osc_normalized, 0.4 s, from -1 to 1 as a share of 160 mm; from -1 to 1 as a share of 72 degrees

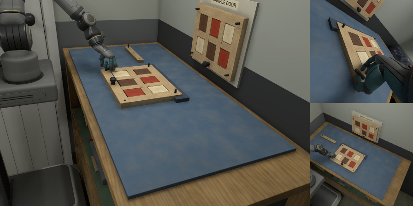R 395 -33 33, 0 0 -100, 52 -85 0, 10, tips 14 24 91, 15 56 92, 5 36 62. Base. Camera 147 -1075 482, 36 79 -49, 92 -39 6

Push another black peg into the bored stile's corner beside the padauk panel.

[-0.001, 0.004, 0.009, 0.000, 0.000, 0.000, 0.76, 0.000, 0.000, 0.000, 0.000, 0.000, 0.000, 0.000, 0.000, 0.000, 0.000, 0.000, 0.000]
